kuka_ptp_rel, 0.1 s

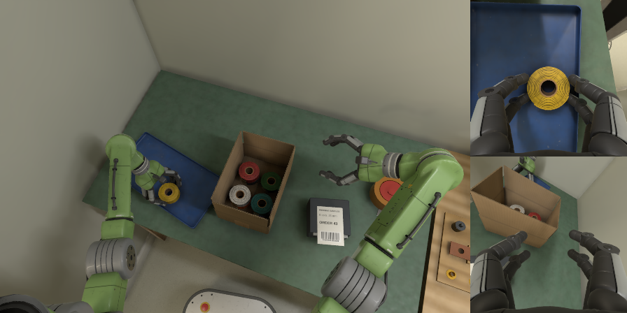R joints 31 9 73 25 115 -142 33, 578 -259 1114, 26 79 -56, 90 0 43, 66, tips 19 -41 147, 18 41 147, -18 41 147, -18 -41 146. L joints 15 -3 64 34 71 -139 17, 490 232 886, -15 -34 -93, -91 41 0, 61, tips 19 38 146, 18 -39 147, -18 -39 146, -18 38 146. Torso joints 764. Base. Camera 189 -119 1901, 41 13 -90, 16 -98 -6

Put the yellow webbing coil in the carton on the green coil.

R: GRIP(66.5)
L: GRIP(43.3)
L: SET_thumb({thumb_x 0.0, thumb_y 1.3, thumb_z -0.3})
L: SET_middle({middle_x 0.0, middle_y 1.0, middle_z -0.4})
L: SET_ring({ring_x 0.0, ring_y -1.5, ring_z -0.4})
